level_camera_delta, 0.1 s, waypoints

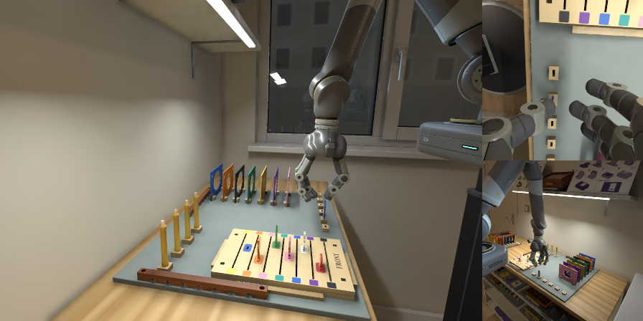R 228 243 715, -1 100 0, -98 -1 21, 16, tips 0 -21 176, 30 37 178, 0 18 178, -30 37 178. Base. Camera 361, 0 21 98, 100 -1 0

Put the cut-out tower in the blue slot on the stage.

R523500525500500499499t500500500i500500500m500500500r500500500 B501500500
